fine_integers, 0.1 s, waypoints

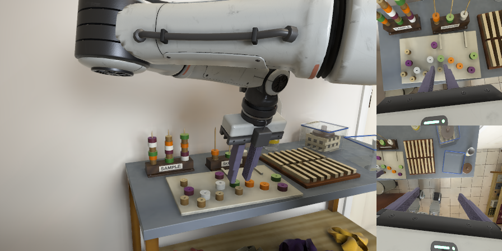R 422 -127 299, 0 0 -100, 0 -100 0, 128. L 421 276 55, 33 6 -94, 18 -98 0, 29. Base. Camera -153 477 343, 96 -13 -26, -14 -99 -1
42208,-12702,29869,31416,4,5,12800,42146,27596,5521,-30504,-2811,-5246,2881,0,0,0

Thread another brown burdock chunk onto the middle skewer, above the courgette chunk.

42172,-12784,29879,31416,3,4,12800,42136,27601,5118,-30507,-2817,-5279,2881,-27,-7,2
